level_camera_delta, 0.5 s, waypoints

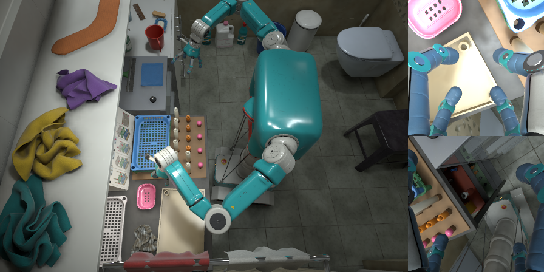R -75 1088 915, -34 92 -18, 92 37 13, 126, tips 0 -75 122, 58 0 123, 0 77 121, -58 0 123. L -158 1130 331, -14 99 -1, -26 -2 97, 51, tips 0 32 123, 32 0 123, 0 -32 123, -32 0 123. Base. Camera 1316, 1 91 42, 100 -1 0

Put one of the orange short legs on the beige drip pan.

R500500500t500500500i499500500m500500500r500500500 L581509661497554490499t500500500i500500500m500500500r500500500 B500500500
